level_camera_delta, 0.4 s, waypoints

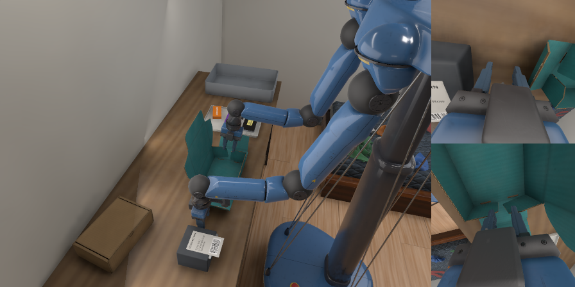R 71 923 1120, -9 100 3, -95 -10 29, 34. L -41 968 739, 3 99 15, 28 -16 95, 46. Base. Camera 1004, 0 63 78, 100 -1 0

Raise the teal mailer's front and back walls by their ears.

R500509500500499499502 L496502503499500500500 B500500500
